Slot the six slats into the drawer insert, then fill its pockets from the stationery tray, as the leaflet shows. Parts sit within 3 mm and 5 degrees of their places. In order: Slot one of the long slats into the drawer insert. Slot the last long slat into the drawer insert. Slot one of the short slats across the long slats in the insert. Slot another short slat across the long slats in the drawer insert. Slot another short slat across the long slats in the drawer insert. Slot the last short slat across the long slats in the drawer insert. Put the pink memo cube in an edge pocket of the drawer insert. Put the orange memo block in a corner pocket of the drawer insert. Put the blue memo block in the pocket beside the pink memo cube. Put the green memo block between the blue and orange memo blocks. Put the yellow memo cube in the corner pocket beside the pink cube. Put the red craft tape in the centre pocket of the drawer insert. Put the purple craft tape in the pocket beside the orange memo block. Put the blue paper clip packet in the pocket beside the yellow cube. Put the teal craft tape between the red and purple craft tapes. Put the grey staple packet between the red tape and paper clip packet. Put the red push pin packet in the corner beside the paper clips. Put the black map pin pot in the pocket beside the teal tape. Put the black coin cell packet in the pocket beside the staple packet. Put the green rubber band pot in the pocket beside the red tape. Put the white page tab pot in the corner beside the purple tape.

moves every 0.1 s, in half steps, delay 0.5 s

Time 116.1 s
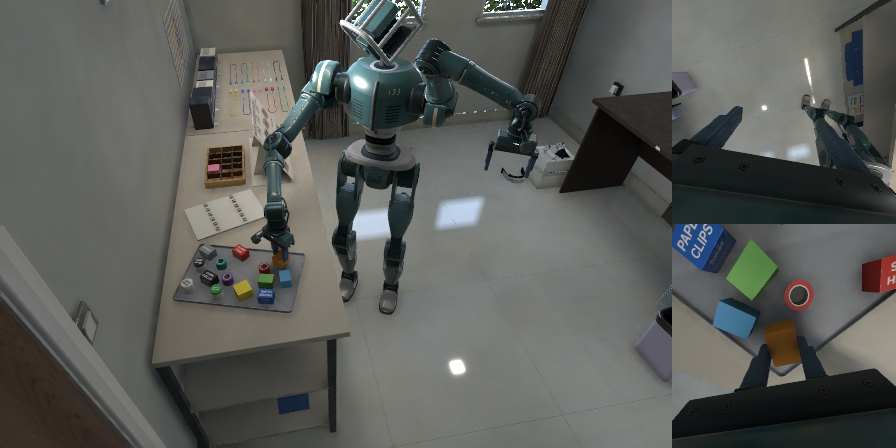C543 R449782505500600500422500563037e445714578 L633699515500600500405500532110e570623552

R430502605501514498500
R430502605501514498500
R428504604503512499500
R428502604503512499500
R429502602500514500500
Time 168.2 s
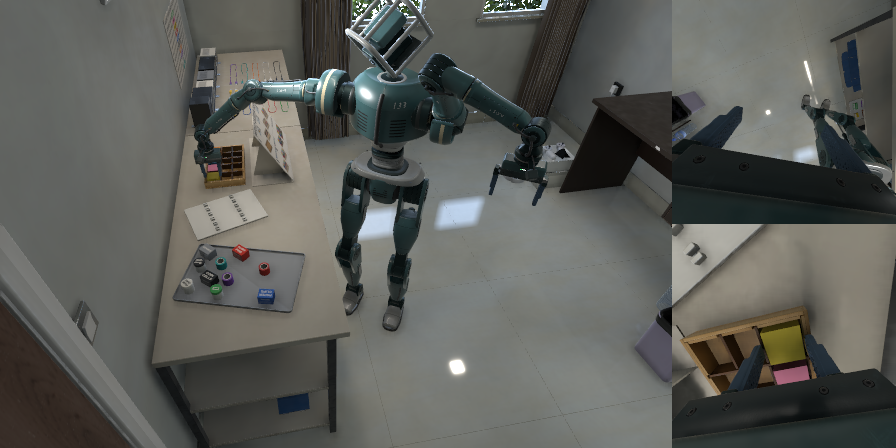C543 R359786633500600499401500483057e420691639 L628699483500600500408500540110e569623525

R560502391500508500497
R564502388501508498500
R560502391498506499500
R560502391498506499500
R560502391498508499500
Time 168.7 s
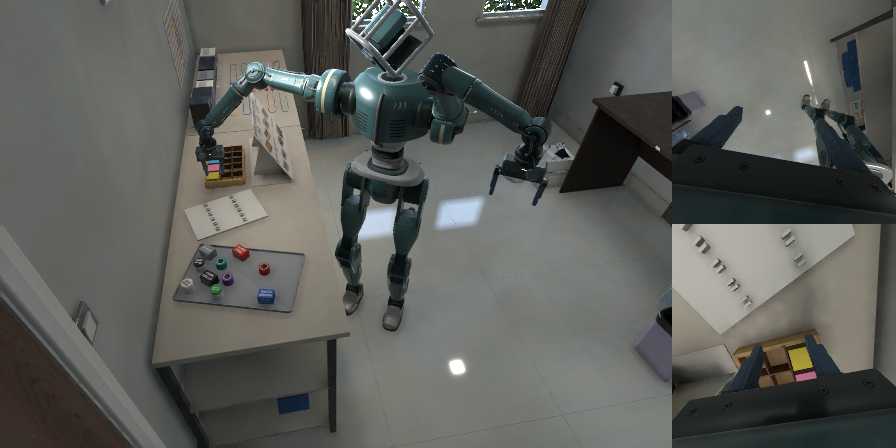C543 R369774615500600499401500486057e423677646 L628699483500600500408500540110e569623525

R563502390500508500500
R563502390500506500500
R561502389500506500500
R561502389500506500500e493550429
R560502391500506500500e497544424
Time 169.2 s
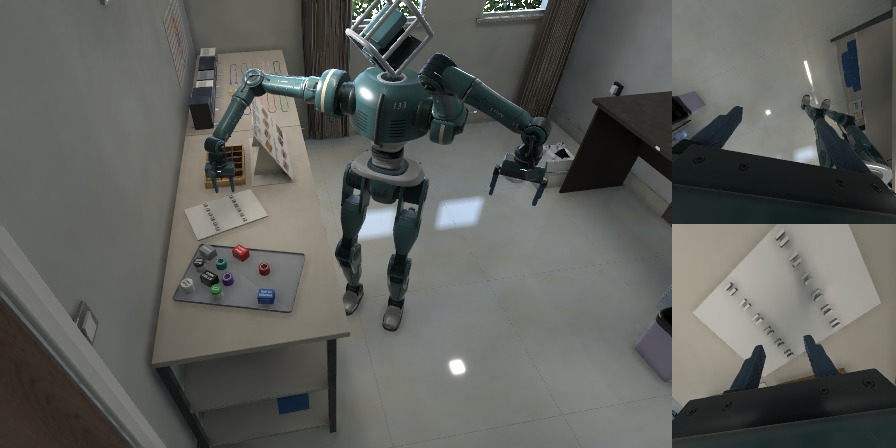C543 R385774585500600499400500493054e421682642 L628699483500600500408500540110e569623525

R561502389498506499500
R562502392500508500500
R561502394500508500497
R562502392500506500500
R561502389499506502500
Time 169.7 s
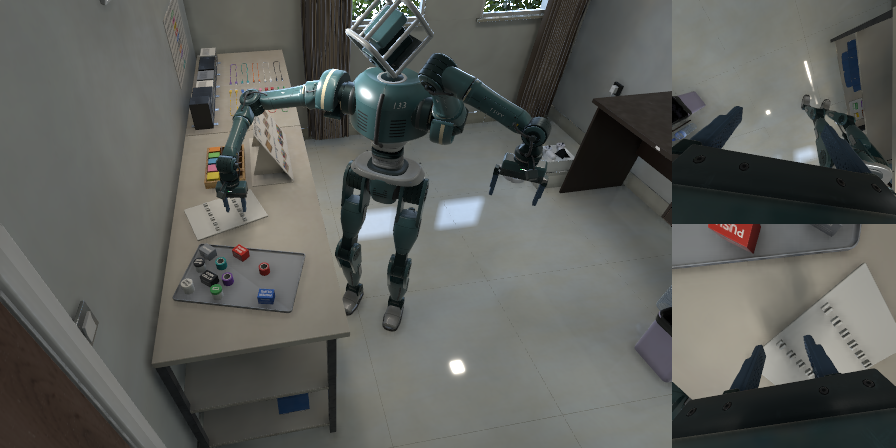C543 R402775555500600499400500499054e418696628 L628699483500600500408500540110e569623525

R561500389499506502500
R559502395500506500500
R554512406500506500500
R545522419501504503500
R527528451
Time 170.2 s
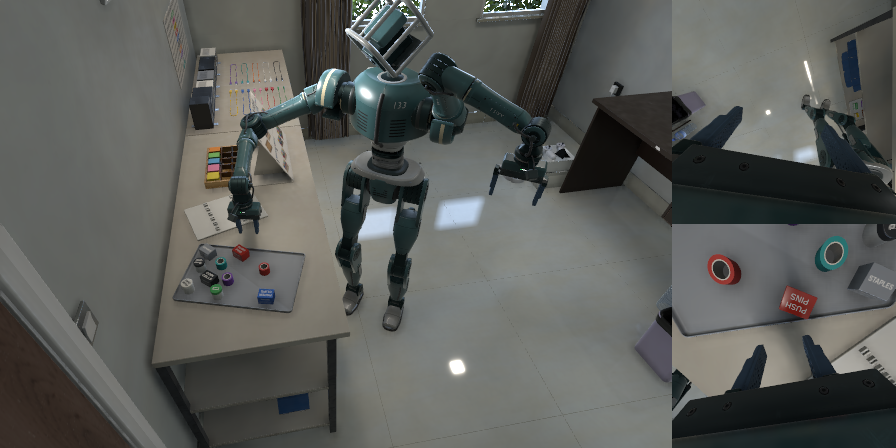C543 R419776525500600500400500506051e421708603 L628699483500600500408500540110e569623525

R511530481
R501520498
hold
hold
R499500502500502500500
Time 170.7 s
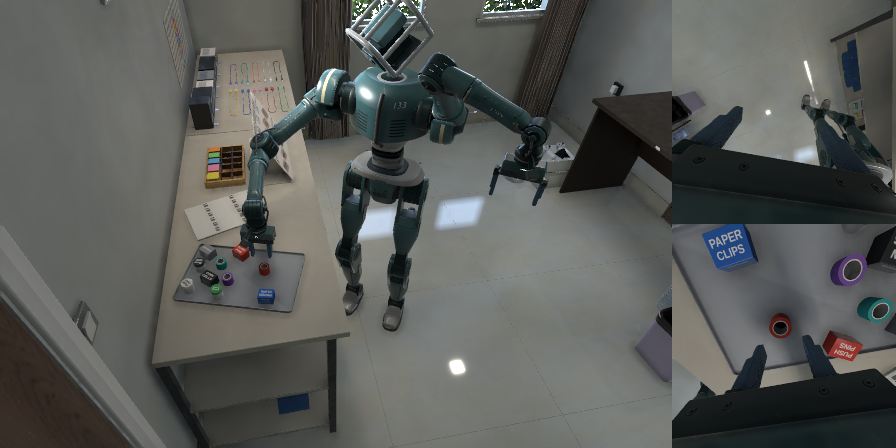C543 R434779500500600501401500511051e434713575 L628699483500600500408500540110e569623525

hold
hold
hold
R497522501
R495544502498502499500
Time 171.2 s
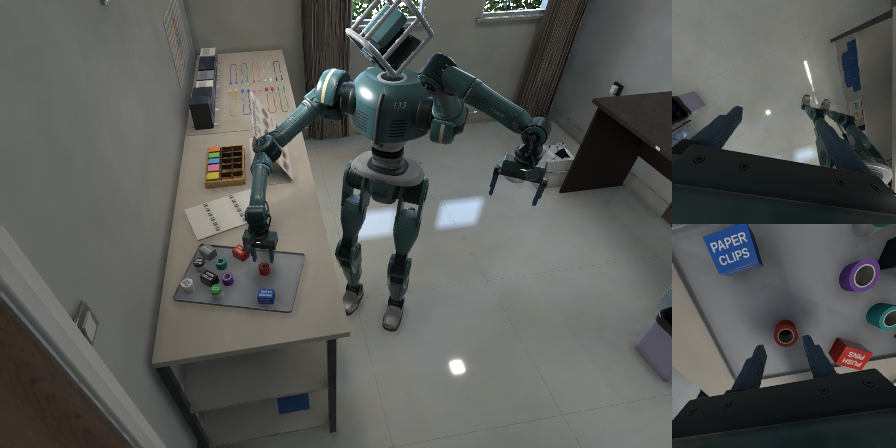C543 R434782499499600501401499511051e437714572 L628699483500600500408500540110e569623525

R497544503
R497532501
R500518500
hold
R500500500
R500500500500500500460
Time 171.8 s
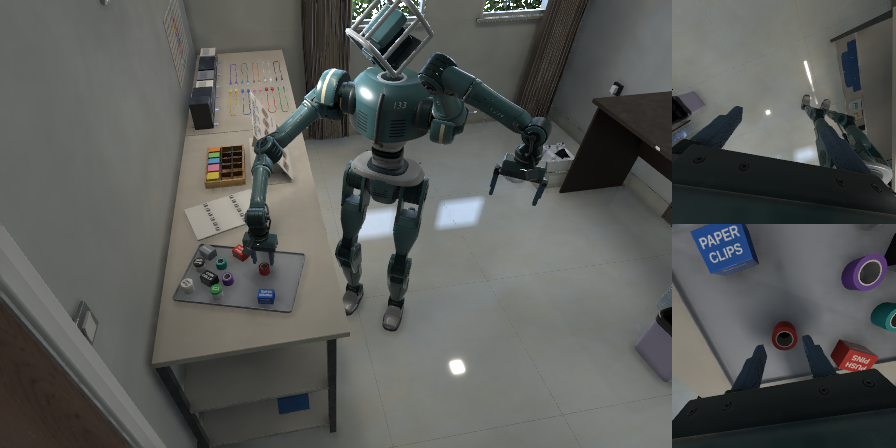C543 R433787499500600500401500512051e438716572 L628699483500600500408500540110e569623525

R500500500500500500460
R500500500500500500460
R500500500500500500460
R500500500500500500490
R500500500500500500490
R500500500500500500490
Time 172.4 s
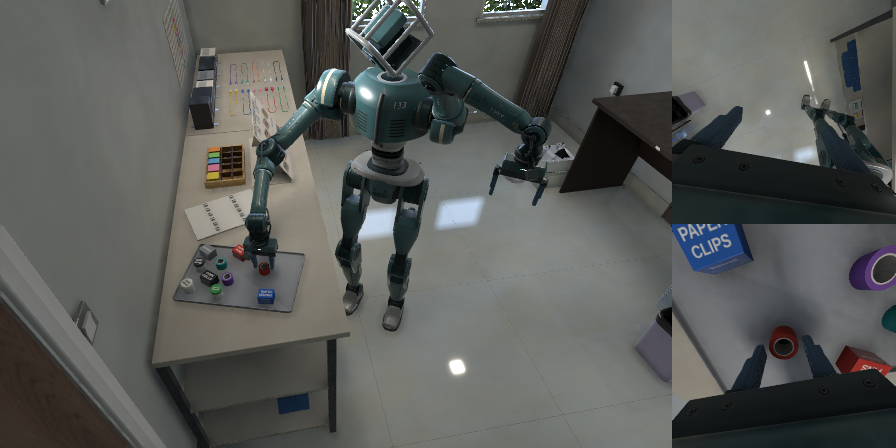C543 R433792500500600500401500512051e440717572 L628699483500600500408500540110e569623525

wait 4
R498480499
R498458499
R500438500
R500426504
R486424527501504498500
R472436558501508498500
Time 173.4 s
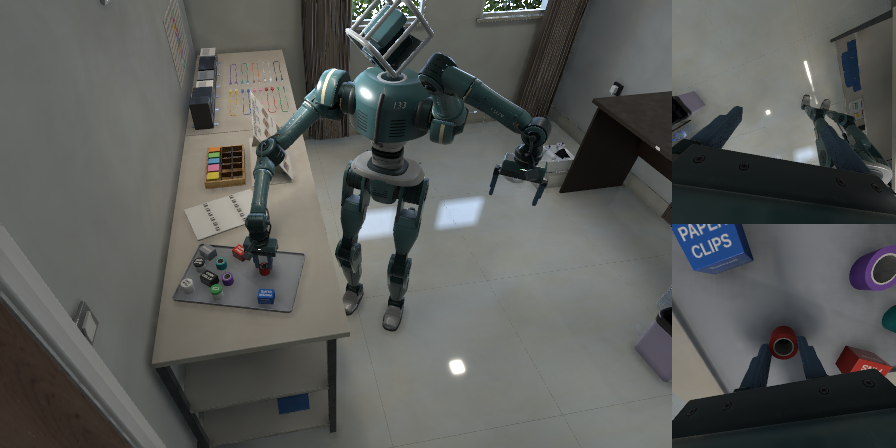C543 R433791500500600500401500512038e440717572 L628699483500600500408500540110e569623525

R459462587501510498500
R449490602503512499500
R446502610503512499500
R446502610500512500500
R447502612500514500500
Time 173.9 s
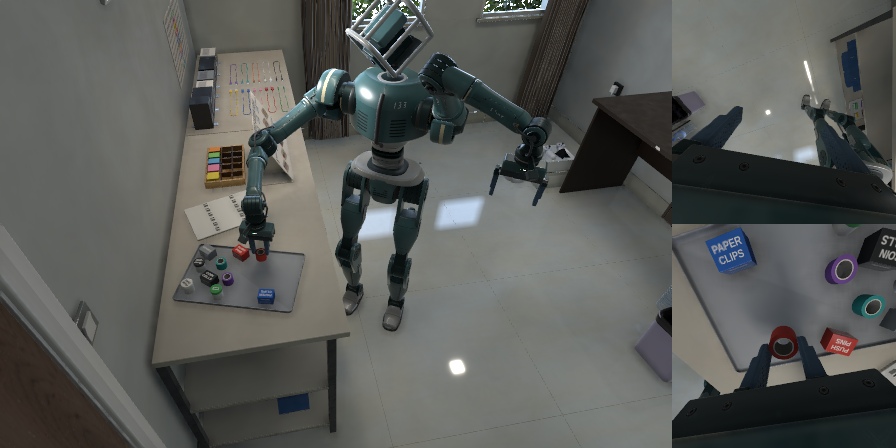C543 R431773503500600500401500514038e433711577 L628699483500600500408500540110e569623525

R448502610501514498500
R446502610501514498500
R446502610501512498500
R446500610500512500500
R447500608500514500500
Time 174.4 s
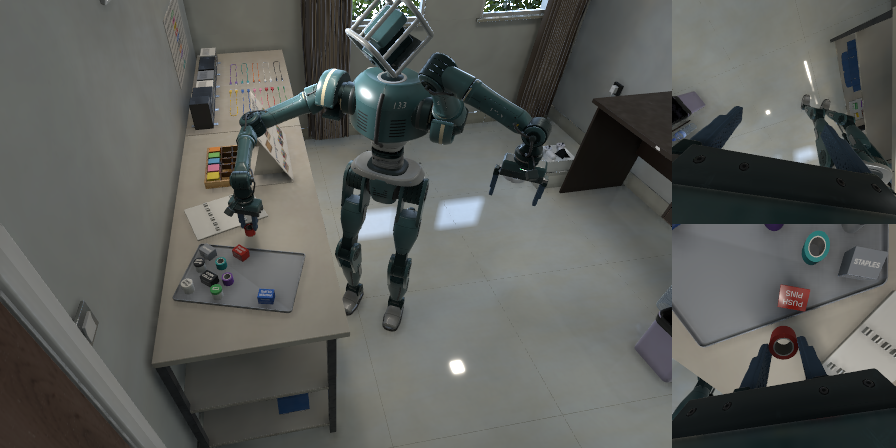C543 R417770532499600500403500525038e421706603 L628699483500600500408500540110e569623525

R446502610502514501500
R446502610502512501500
R446500610500512500500
R446500610501512498500
R446500610500514500500
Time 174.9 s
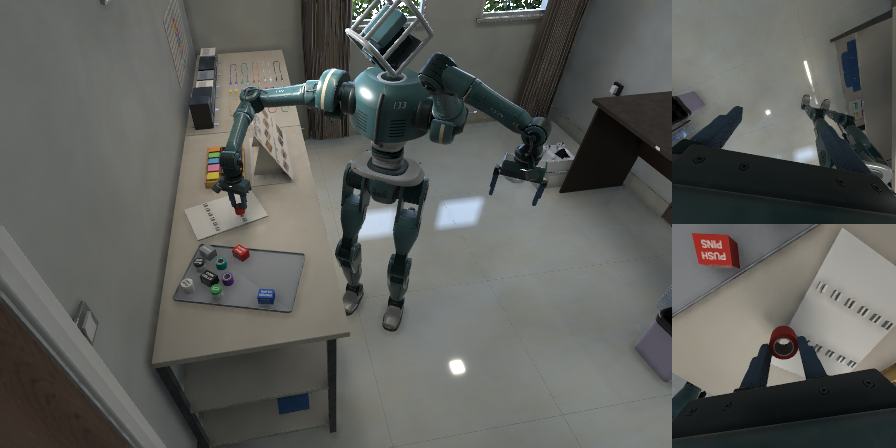C543 R403770562500600499407500537038e418694630 L628699483500600500408500540110e569623525

R447502608502514501500
R446500610502512501500e515472524
R446500610500512500500e512484521
R446500610500514500500
R447502608502514501500
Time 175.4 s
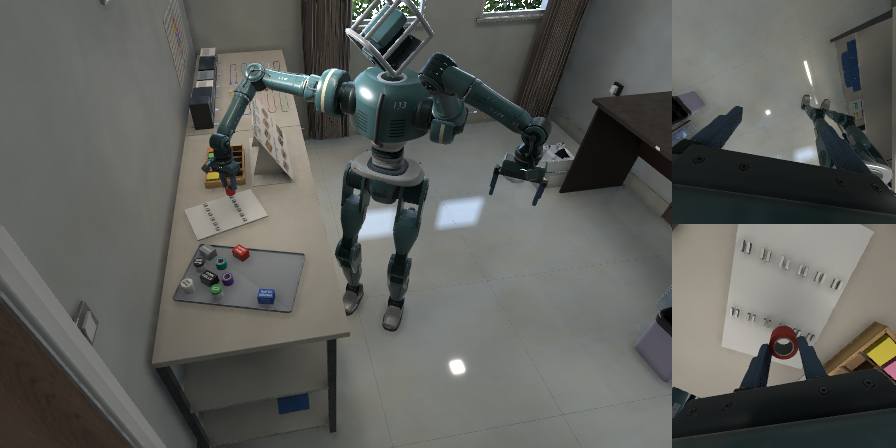C543 R388771592500600500412500548038e422678645 L628699483500600500408500540110e569623525

R452504601502512501500
R459506587502508501500
R473516554502506501500
R487524523
R498518505
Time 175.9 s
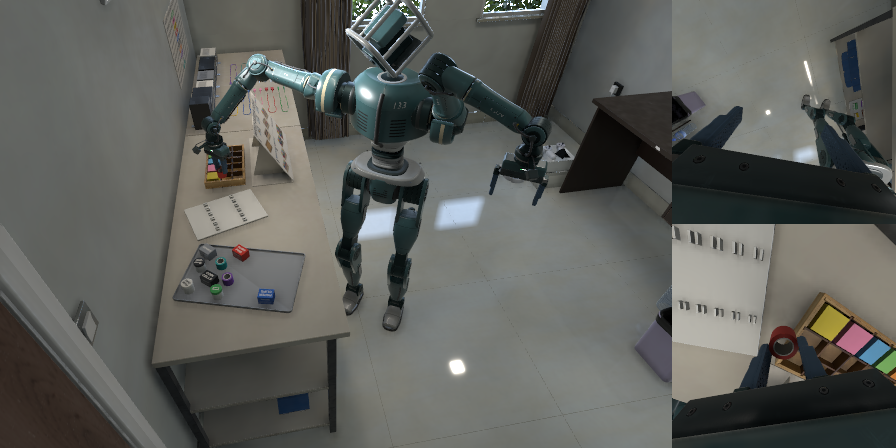C543 R373771622500600500419500559038e425671651 L628699483500600500408500540110e569623525

hold
hold
hold
B499499499
B493495490
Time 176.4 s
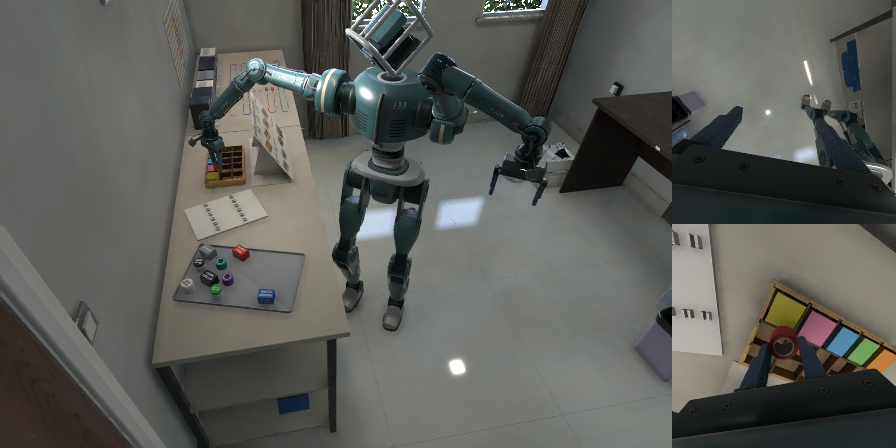C543 R365775638500600501423500564038e424675649 L628699483500600500408500540110e569623525

B482488476
B474484467
B476485469
B486491483
R501496492500500500500
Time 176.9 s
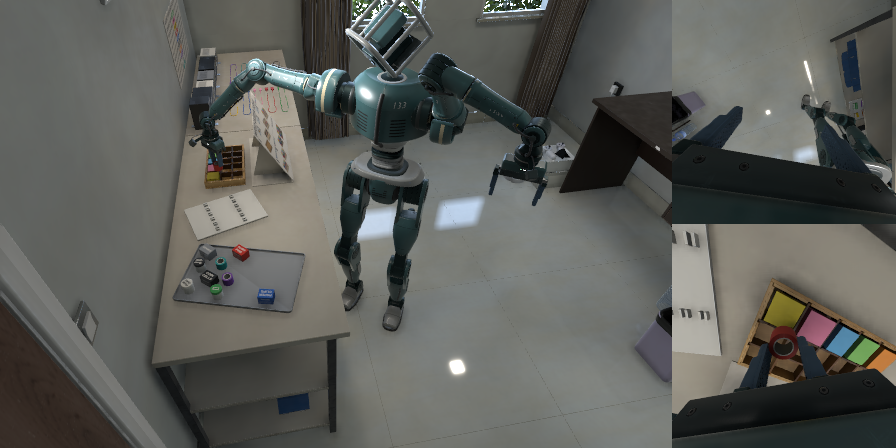C543 R366775639500600501423499564038e424675650 L627699483500600501409500540110e569623525

hold
hold
hold
hold
R500500500
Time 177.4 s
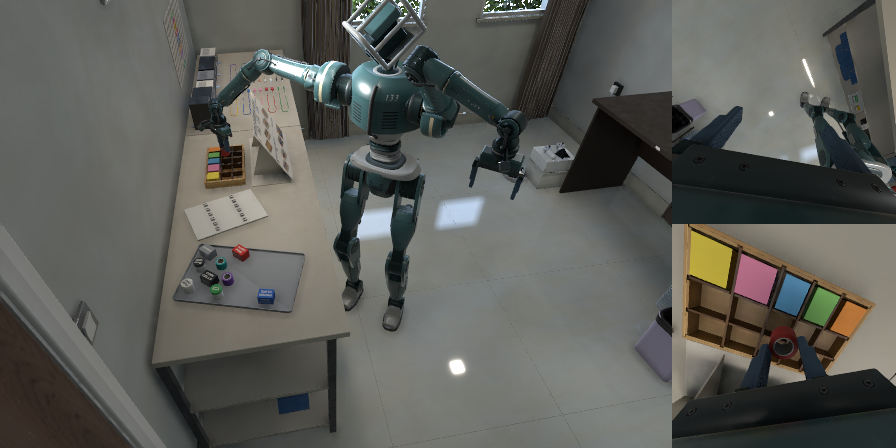C543 R368775668500600500430500571038e427675673 L615698490500600500413500548110e560623536

hold
hold
hold
hold
hold
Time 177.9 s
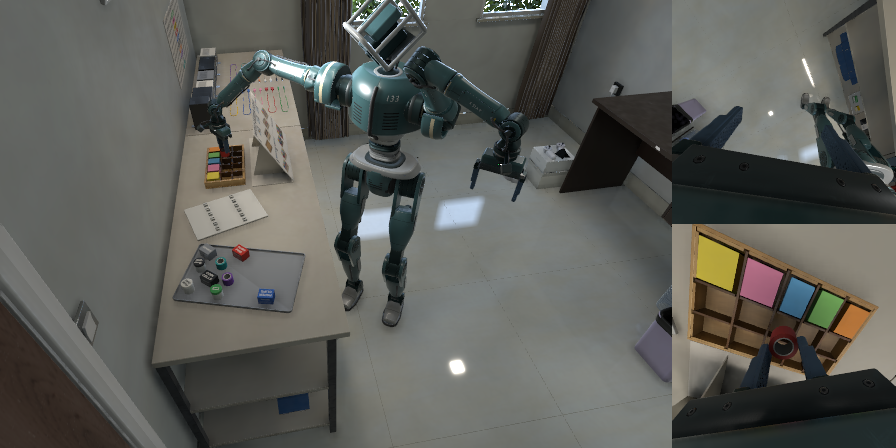C543 R368775666500600500429500571038e427675672 L615699489500600500412500548110e560623536

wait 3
R500518500
R500540500497500501500
R500554500
R500554500
R500546500
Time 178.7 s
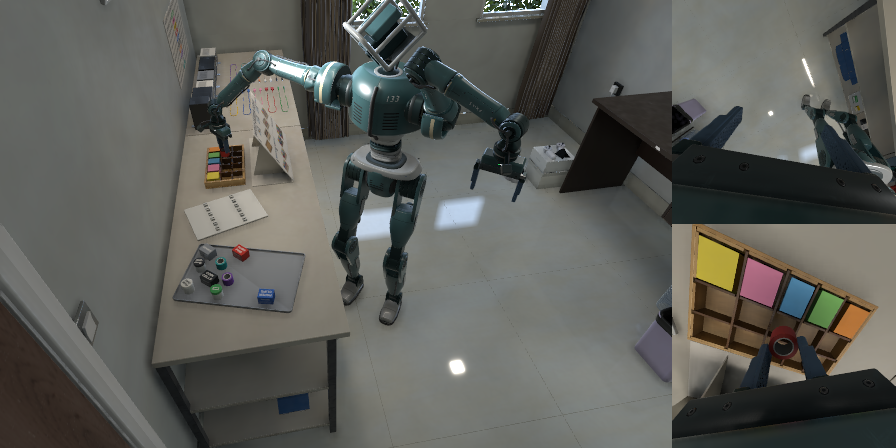C543 R368775666500600500429500571038e427675672 L615699489500600500412500548110e560623536

R501532503
R500514500
R500502500
hold
R500500500
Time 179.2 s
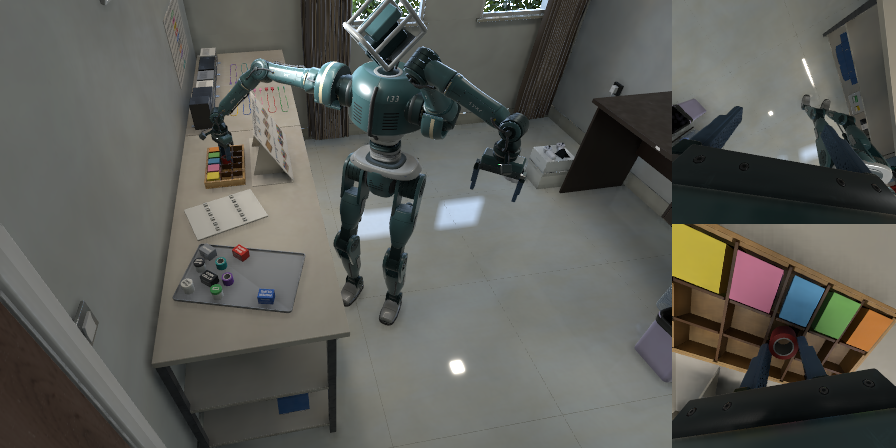C543 R368787666500600499429501571038e425682669 L615699489500600500412500548110e560623536

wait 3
R500502500
R499504497
hold
R500502500499500502510
R500502500499500502506
hold
hold
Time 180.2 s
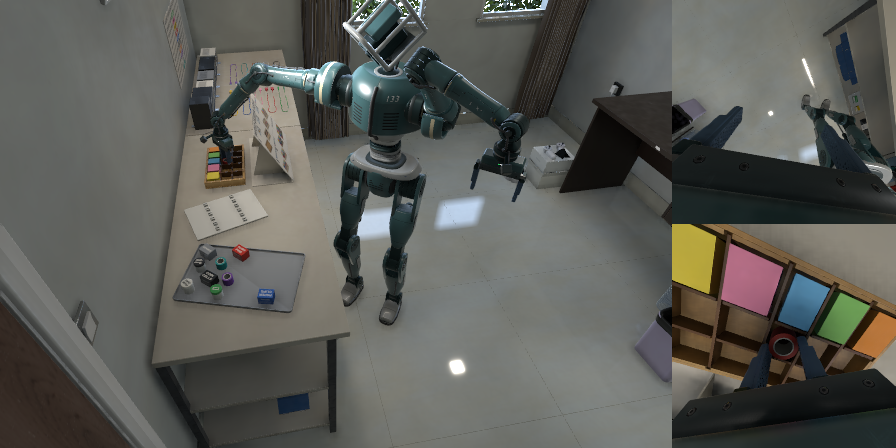C543 R368790666500600499429500571038e424685667 L615699489500600500412500548110e560623536

hold
hold
R498482499
R500460494
R500442468
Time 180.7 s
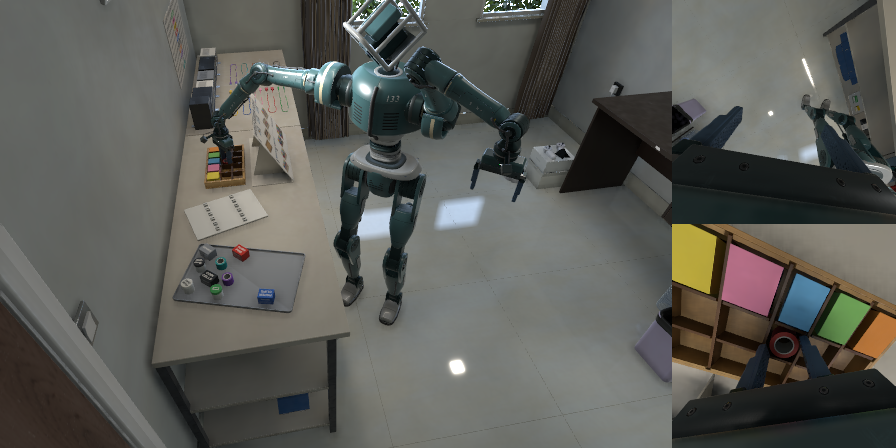C543 R368790666499600499429500571044e424685667 L615699489500600500412500548110e560623536

R503442436500502500503
R505464406500504500500
R505490383498506499503
R505502375499506497500
R508502374
R508502374500504500500
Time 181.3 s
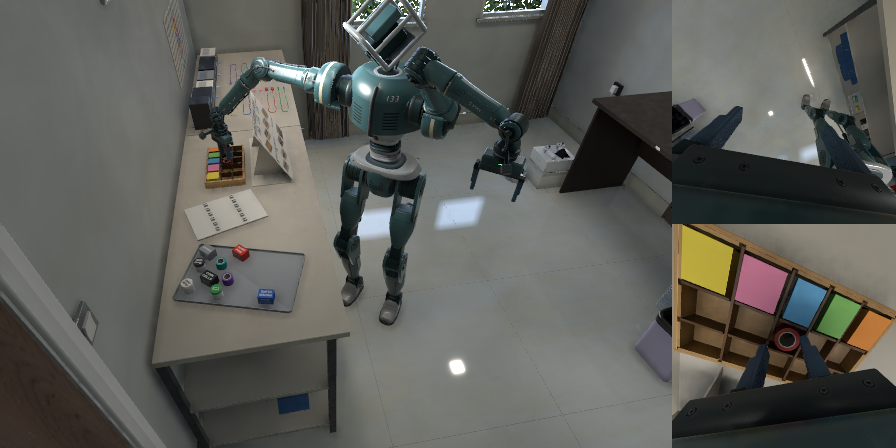C543 R368782663499600499429500571044e426679670 L615699489500600500412500548110e560623536

R508502374499506502503
R505502375499506502500
R505502375500506500500
R506502373e483544420
R507502377500504500500
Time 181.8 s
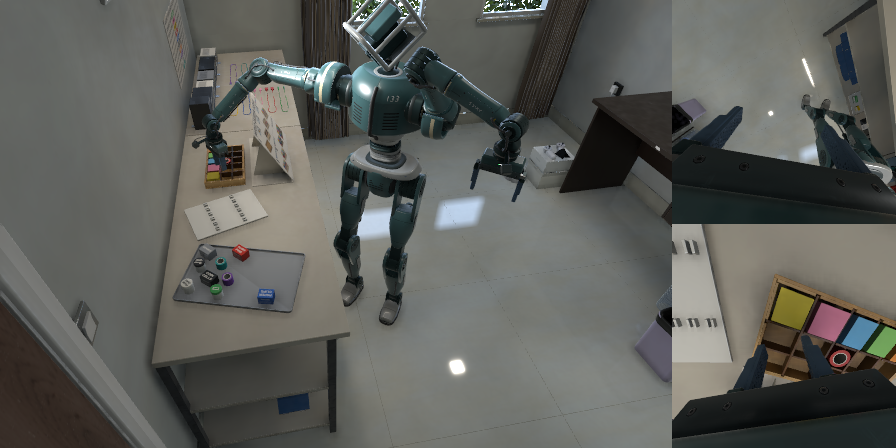C543 R370778632500600499432501573048e424682666 L615699489500600500412500548110e560623536

R506502384502506501500
R506504398
R504512434500502500500
R502522469
R501518492
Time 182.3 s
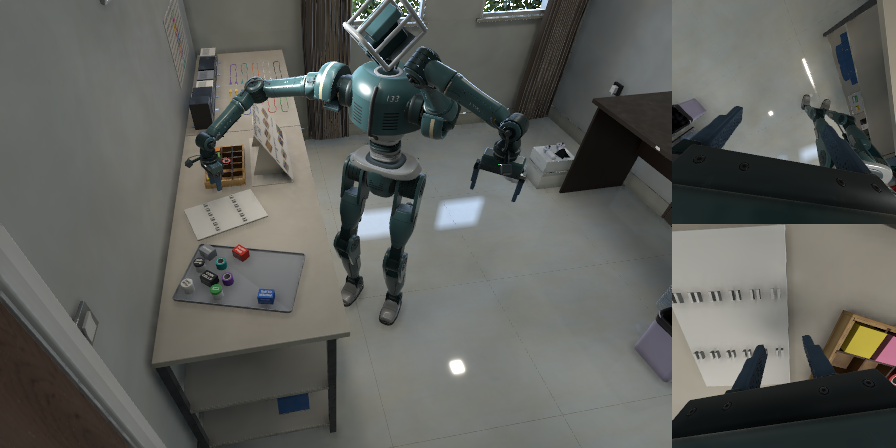C543 R371778598500600499436501577051e419695650 L615699489500600500412500548110e560623536

hold
hold
hold
B502501504
B509505516
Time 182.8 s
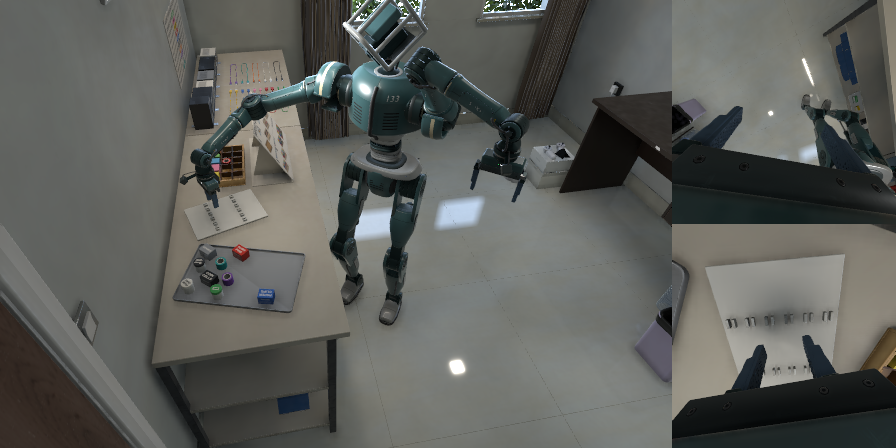C543 R373781576500600500439500579051e419703631 L615699488500600500412500548110e560623536

B518511533
B526516548
B531519559
B534521564
B534521564
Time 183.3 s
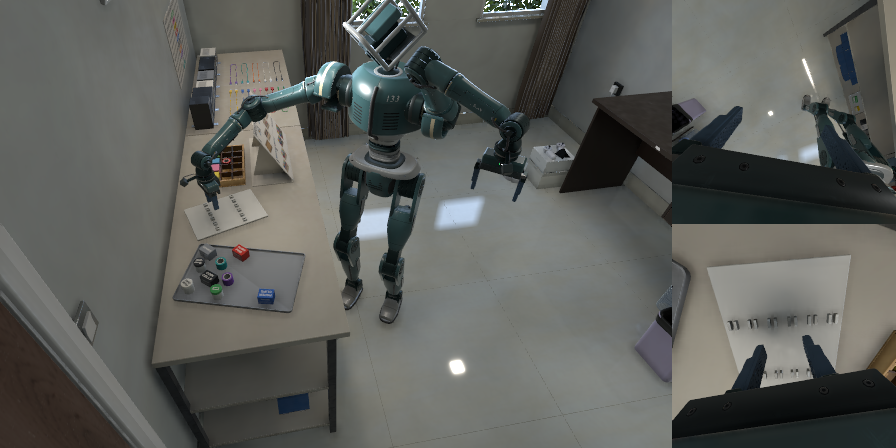C543 R373782574500600499438500578051e419703630 L616699489500600500412500547110e561623535

B532520560
B526516549
B518511535
B509506519
hold
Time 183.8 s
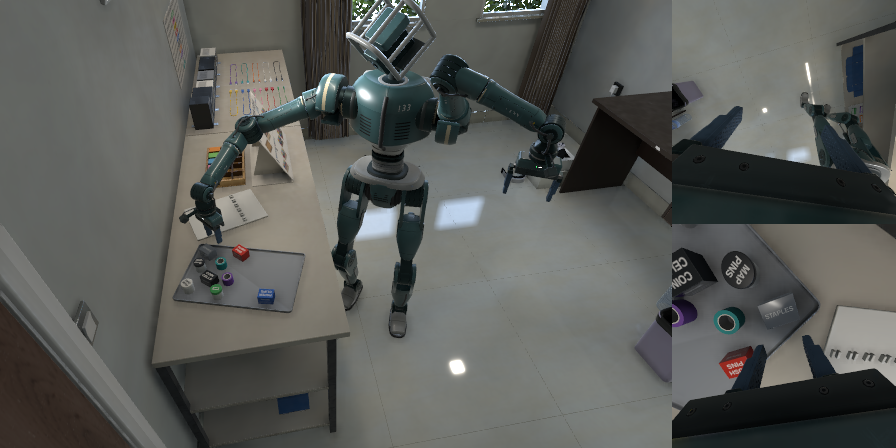C543 R387782520500600500423500564051e419703589 L642699487500600500404500528110e576623522

hold
hold
hold
hold
hold
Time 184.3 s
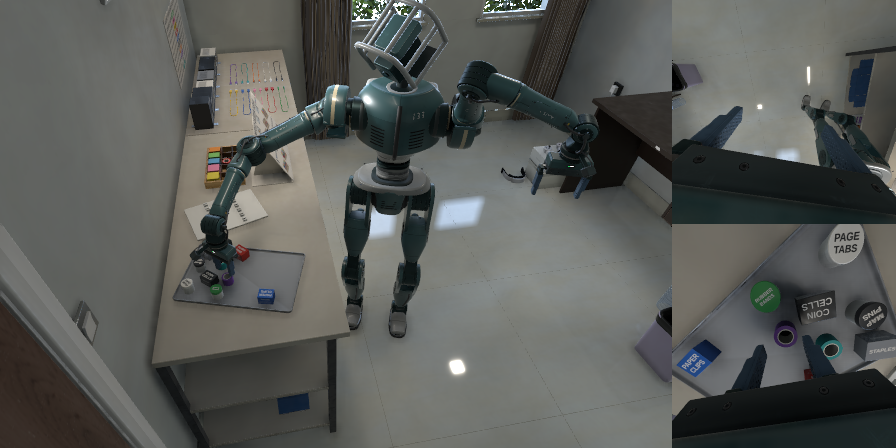C543 R403782486500600500415500553051e427703554 L661699488499600500401499515110e592623513

hold
hold
hold
hold
hold
hold
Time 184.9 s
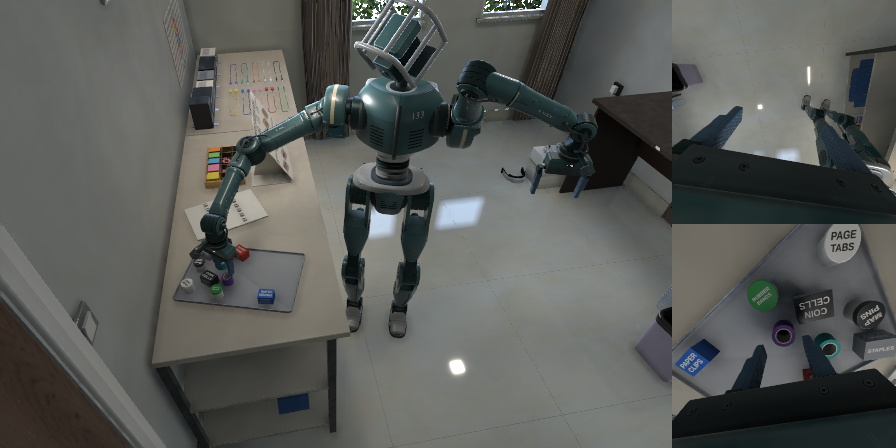C543 R402782487500600500415500553051e426703554 L660699488500600500401500515110e592623514

R500512500
R503524500
R503536500501498498500
R501540498
R500532500
R500518500
R500508500
hold
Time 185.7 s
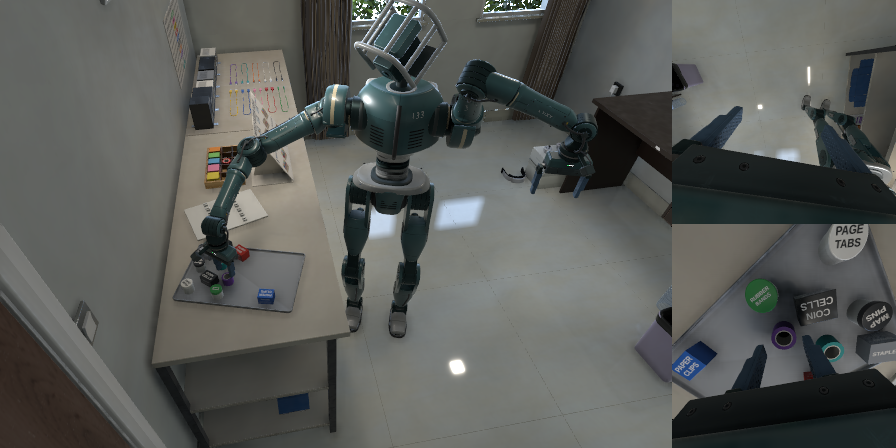C543 R403785487500600500415500553051e427704553 L660699488500600500401500515110e592623514

hold
R500500500500500500460
R500500500500500500460
R500500500500500500460
R500500500500500500460
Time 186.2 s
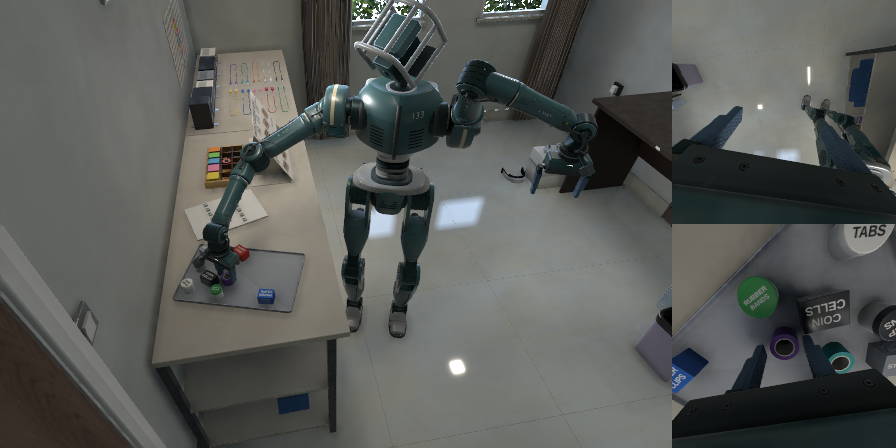C543 R403791487501600500415501552051e430708551 L660699488500600500401500515110e592623514

R500500500500500500490
R500500500500500500490
R500500500500500500490
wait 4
R500480500
R500456500
R500432500
R496422507
R478432539
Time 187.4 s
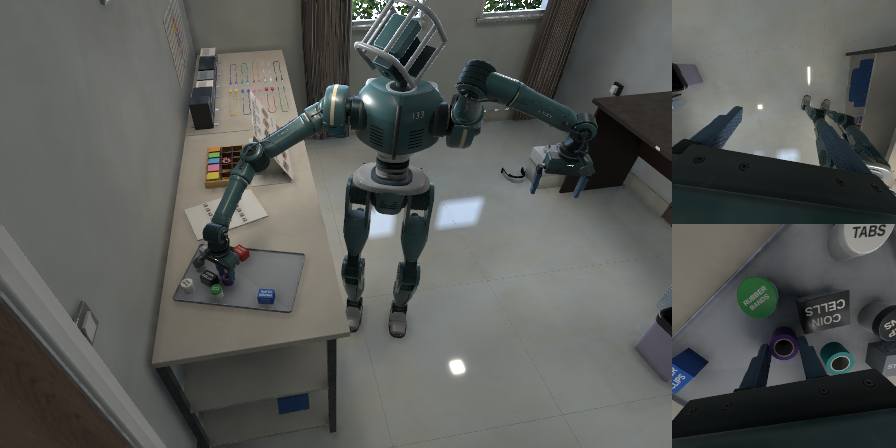C543 R403791487501600500415501552038e430708551 L660699488500600500401500515110e592623514

R461454576
R449478600
R446494611500498497500
R444502612
R444502612
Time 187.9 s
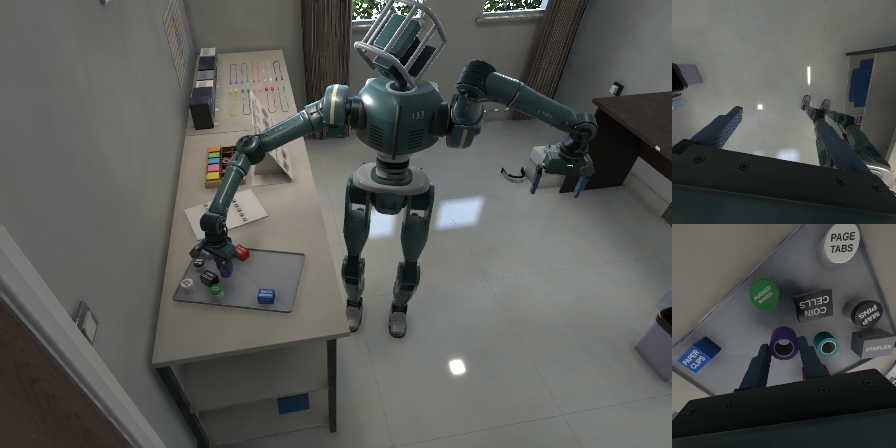C543 R402778488500600500415500552038e425702556 L660699488500600500401500515110e592623514

R444502612500498500500
R443500614
R440500614
R443500611502498501500
R448502605
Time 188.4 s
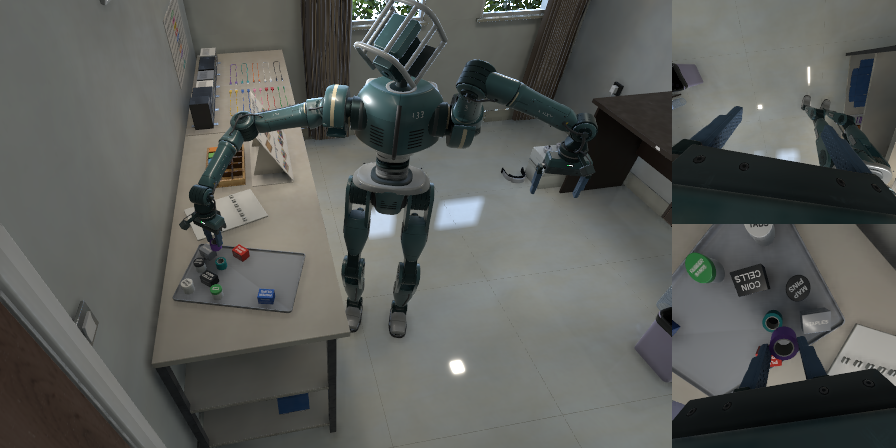C543 R389772514501600500414501551038e419691577 L660699488500600500401500515110e592623514

R454502591
R468512562
R485520531
R496518507502498501500
R499506502
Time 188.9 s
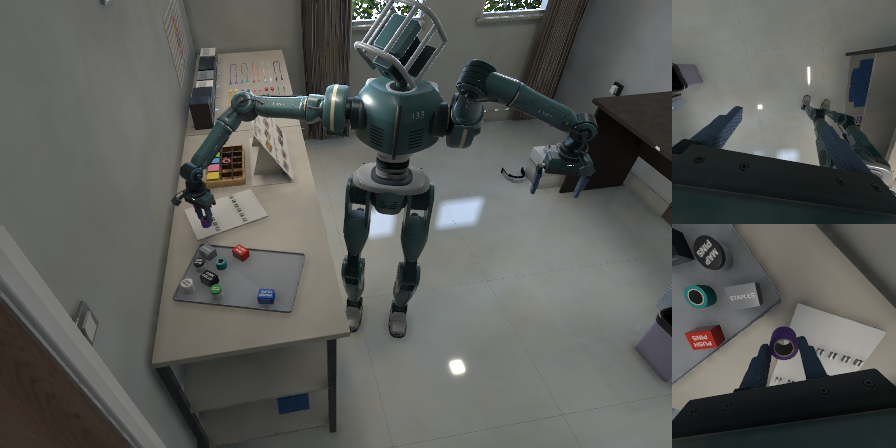C543 R373772545501600500413501550038e419680591 L660699488500600500401500515110e592623514

hold
hold
hold
hold
B497498496
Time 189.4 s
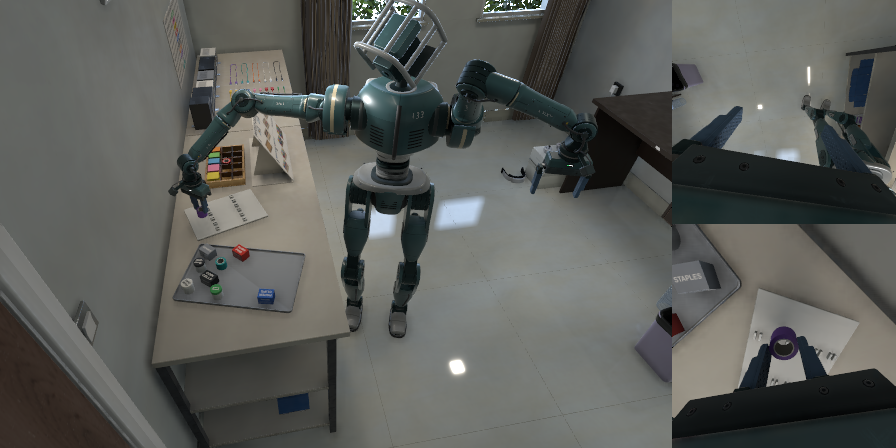C543 R366775559500600500413500549038e419679592 L660699488500600500401500515110e592623514

B489493485
B478487469
B467480454
B458475443
B453473435
B451472432
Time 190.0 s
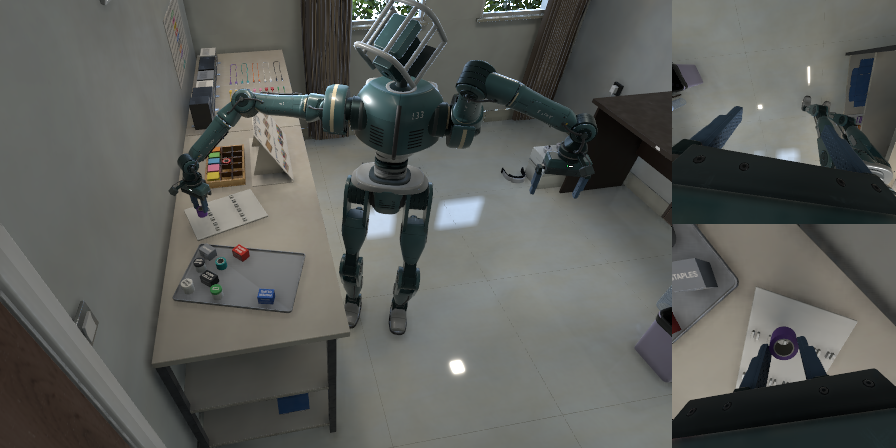C543 R366775561500600501413499550038e419679593 L659699488500600501401499516110e592623514

B451472432
B454474436
B460478445
B469482456
B479487470
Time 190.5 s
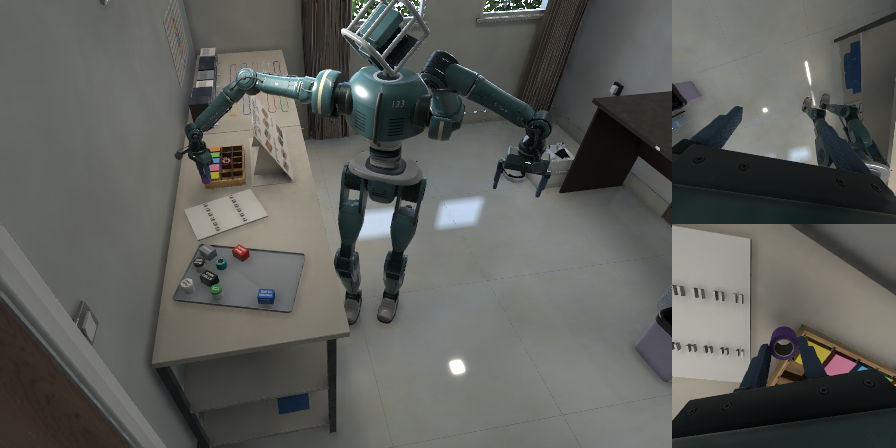C543 R357776623500600500425500566038e416679638 L629699492500600500407500535110e571623529

B491494486
hold
hold
hold
hold
